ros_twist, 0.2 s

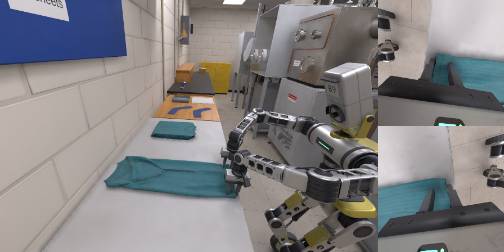R 525 -113 865, 9 0 -100, -100 2 -9, 32. L 532 95 866, 9 0 -100, 100 -2 9, 32. Base. Camera 735 748 1501, 3 -91 -41, -100 -5 4

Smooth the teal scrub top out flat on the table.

right_twist: {linear: {x: 0.010, y: 0.000, z: -0.004}, angular: {x: 0.00, y: 0.00, z: 0.00}}
right_gripper: {position: 0.024}
left_twist: {linear: {x: 0.006, y: 0.003, z: 0.002}, angular: {x: 0.00, y: -0.01, z: 0.00}}
left_gripper: {position: 0.022}
cmd_vel: {linear: {x: 0.000, y: 0.000}, angular: {z: 0.00}}
